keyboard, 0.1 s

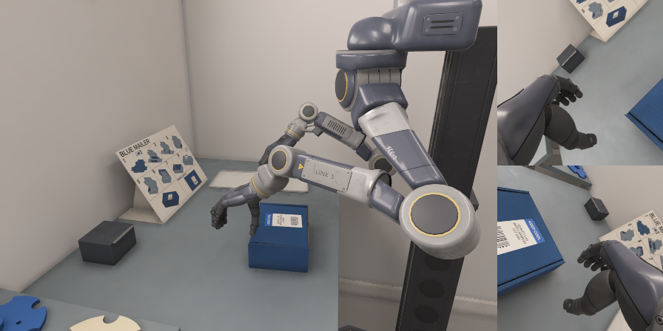R 92 418 1038, -6 100 -1, -90 -6 -43, 68, tips 15 5 124, 21 88 125, 4 88 126, -13 88 122, -27 90 109. L -38 421 703, -11 99 4, 90 12 -42, 68, tips 15 -5 125, 21 -88 125, 4 -88 125, -13 -88 122, -28 -90 109. Base. Camera 1388, -1 35 94, 100 3 0

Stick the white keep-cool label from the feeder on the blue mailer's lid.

R> d6 r6 w21 e4 x1 L> a11 r7 s14 i1 q2 j1 x1
